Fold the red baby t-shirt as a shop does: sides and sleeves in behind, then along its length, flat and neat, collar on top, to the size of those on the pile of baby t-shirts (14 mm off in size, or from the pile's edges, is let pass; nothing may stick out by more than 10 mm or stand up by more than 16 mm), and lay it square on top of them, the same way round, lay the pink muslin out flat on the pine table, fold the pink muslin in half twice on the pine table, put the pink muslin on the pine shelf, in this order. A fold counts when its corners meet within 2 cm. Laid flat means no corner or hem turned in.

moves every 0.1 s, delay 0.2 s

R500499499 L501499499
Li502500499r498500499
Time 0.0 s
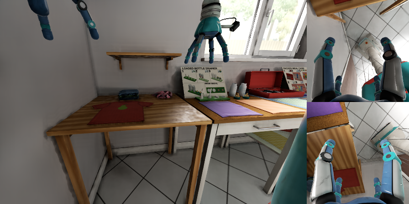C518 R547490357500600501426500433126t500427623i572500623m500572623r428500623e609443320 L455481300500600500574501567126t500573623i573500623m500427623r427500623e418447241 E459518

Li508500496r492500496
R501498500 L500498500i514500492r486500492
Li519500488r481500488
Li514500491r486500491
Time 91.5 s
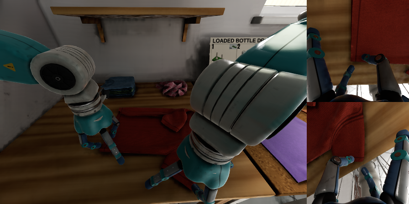C537 R522567275500600500520500402029t500479623i596500608m500521623r404500608e583496309 L464567295500600500569500572028t500521623i596500608m500479623r408500612e400487274 E489537

R500506506 L500506500
R500508506 L500508500
R500508506 L500507500
R500505503 L500504499
R500501501
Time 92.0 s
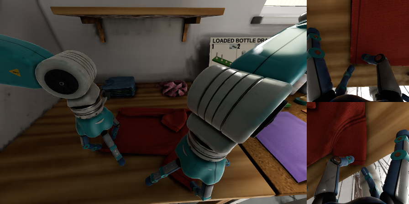C537 R522570277500600500520500402029t500479623i596500608m500521623r404500608e583496309 L464570295500600500569500572028t500521623i596500608m500479623r408500612e400489274 E489537

hold
hold
R500499499 L501500500
R500501499 L501501500
R500502499 L500502499
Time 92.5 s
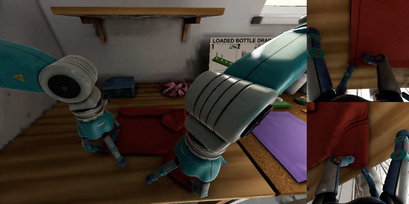C537 R521571278500600500520500402029t500479623i596500608m500521623r404500608e584497308 L464571295500600500569500572028t500521623i596500608m500479623r408500612e400490274 E489537

R500503499 L500503499
R500503499 L500504499
R500503499 L500503500
R500502500 L500502500
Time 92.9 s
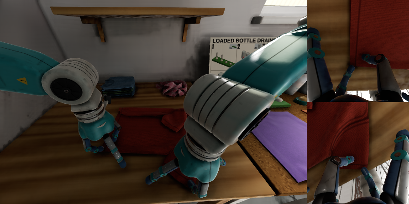C537 R521573278500600500521500402029t500479623i596500608m500521623r404500608e583498308 L464573295500600500569500572028t500521623i596500608m500479623r408500612e401491273 E489537

R500501500 L500501499
hold
hold
R500499500 L500500500
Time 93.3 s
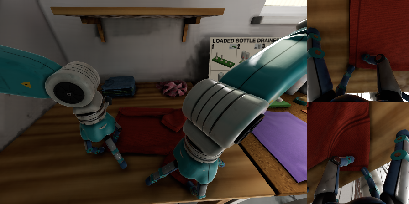C537 R521574278500600500520500402028t500479623i596500608m500521623r404500608e583499308 L464574295500600501569499572028t500521623i596500608m500479623r408500612e401492273 E489537

R500499501t500503499i499500501m500495498r501500501 L501500500t500497499i499500501m500505499r497500497
Rt500506497i496500503m500490496r504500504 L502500501t500493497i497500503m500510496r499500499
R500499502t500508497i495500504m500488495r505500504 Lt500491497i495500504m500512495r502500502
R500499502i495500504r505500504 L501500501t500493497i495500504m500510496r504500503
Rt500504499i495500504r505500504 L501499500i495500504r504500503
R500498501t500503499i495500504m500497499r505500504 L501498500t500497499i495500504r504500503
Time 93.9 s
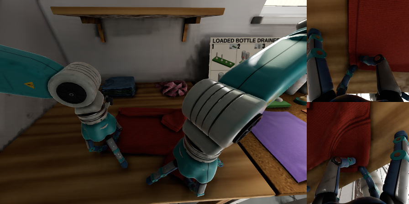C537 R521574278500600500520500402015t500485620i593500611m500513620r406500611e583499307 L465575296500600500569499572014t500515621i594500610m500487620r409500613e402492273 E489537

R500498502i494500504m500497500r506500504 L501498501i494500504m500502500r504500503
Rt500502500i494500504r506500504 L502498501t500498500i494500504m500502500r503500502
R499499501i494500504m500498500r506500504 L502498501t500498500i494500504
R499499501t500502500i494500503m500498499r506500503 Lt500497500i494500503m500503499
